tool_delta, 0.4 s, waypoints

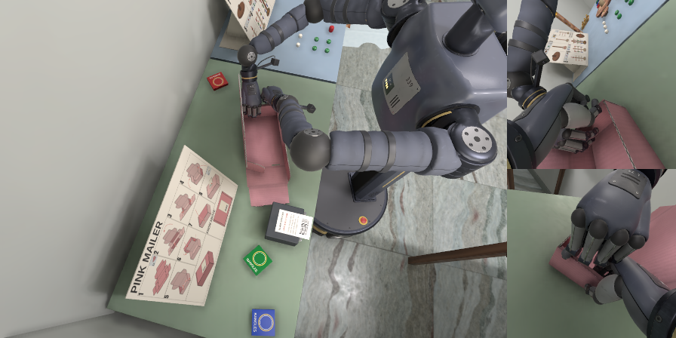R 15 936 651, 0 100 0, 16 0 -99, 4, tips 16 40 122, 21 59 124, 4 59 124, -11 58 120, -27 59 109. L 69 898 649, -30 95 13, 3 14 -99, 0, tips 35 -62 107, 20 -44 62, 5 -41 64, -10 -38 59, -21 -38 54. Base. Camera 973, 1 92 39, 100 -1 0

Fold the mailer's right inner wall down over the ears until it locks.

R500500502500499495496t502517494i500485495m500494498r499498499l500500500 L493496484499498500500t500499499i501502500m500500500r500500500l500500500 B500500500
